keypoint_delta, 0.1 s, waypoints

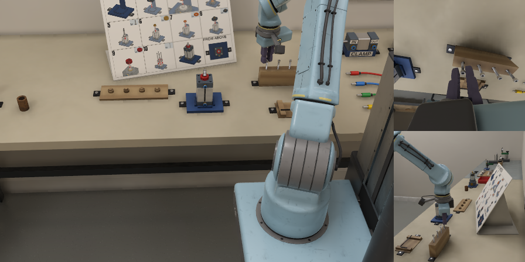R 218 804 1270, 1 100 0, 89 -1 46, 11. Camera 901, 1 66 75, 100 -1 0

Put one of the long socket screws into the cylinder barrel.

R503501501494499499502500503
